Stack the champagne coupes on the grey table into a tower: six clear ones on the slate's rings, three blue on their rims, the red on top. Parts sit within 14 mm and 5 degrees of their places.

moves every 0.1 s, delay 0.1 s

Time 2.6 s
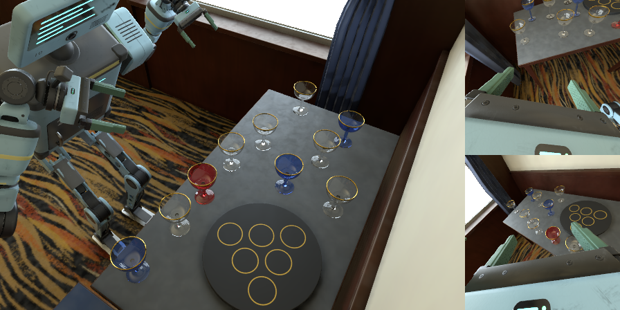C548 R436626399584549523520511403110e364659346 L474665561563563455425533442110e397695594

hold
R500498500 L500498500
R499492500e497491499 L500492500e500493501
R499484501e495482499 L500485500e500486501
R499478501e494476500 L500479500e500481501
R500475500500500500500e495473501 L500475500500500499500e502478503
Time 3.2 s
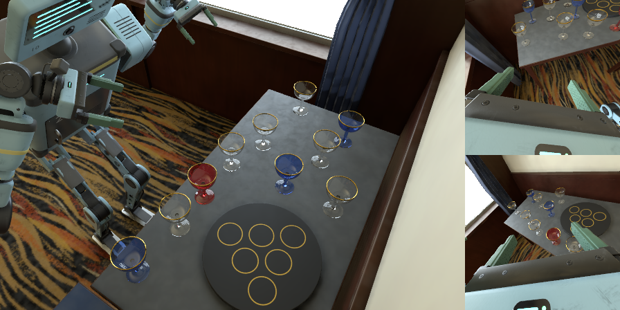C548 R436620399584549523520511403110e363655346 L474660561563563455426533442110e398691595

R500472500e497472501 L500472500e505477504
R499474500499500499500e497474501 L500475501e504479503
R499478501e496477501 L500479501e502481502
R500480500e495479501 L499481500e502482501
R500480500e495479502 L499480499e502482501
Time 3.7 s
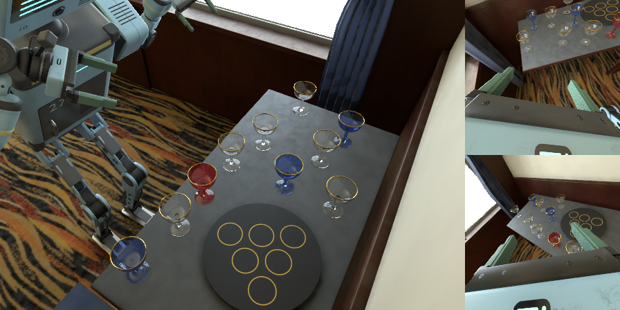C548 R435606400585548522520510402110e361641347 L474646561564562455426534442110e399679596

R500480500e495479502 L500480500499500500500e502481501
R500480500e494479502 L501481500e501482501
R500482500e493480502 L500482500500500500500e502482501
R500483500e493480502 L500482500e502482501
R501486499e492483503 L500484500e501484500
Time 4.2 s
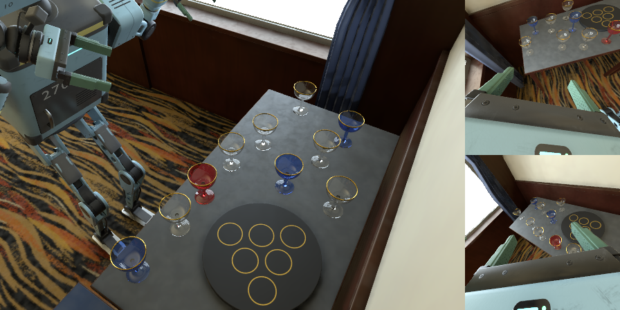C548 R435596400585548522520510403110e358629348 L474635561564562454426534442110e400669597

R502493499501500501500e490488503 L501490500501500501500e499487498
R502500498 L501498499
hold
hold
hold
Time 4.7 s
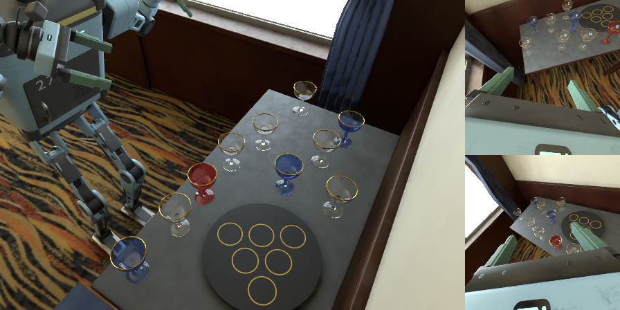C548 R436594399584549523520511403110e354625349 L474633561563563455425533442110e400664596

hold
B501500500
B507502501
B518506502
B530511504
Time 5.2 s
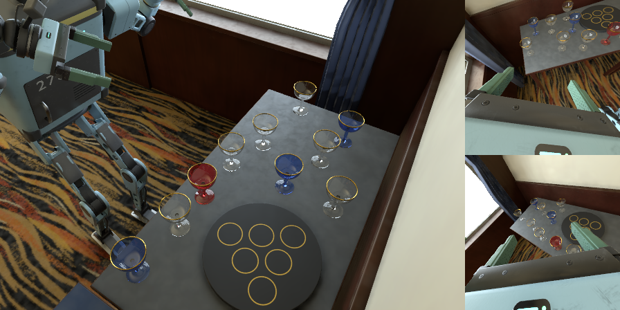C548 R437593399585548523520511403110e355624349 L475632561564563455426534442110e401664596

B541514505
B550517506
B557519506
B559520507
B559521507
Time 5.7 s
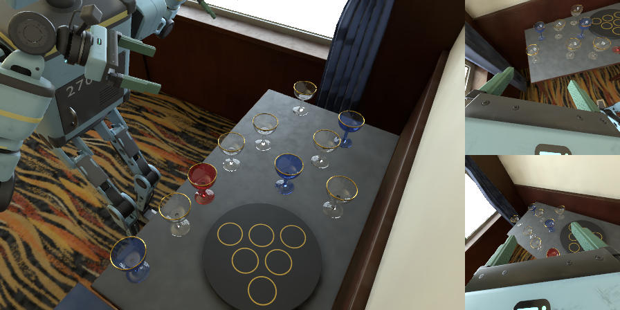C548 R462593394584549524522511403110e381624342 L496632556564563456427534441110e422664590

B558520507
B554518507
B547516506
B538513505
B527510503
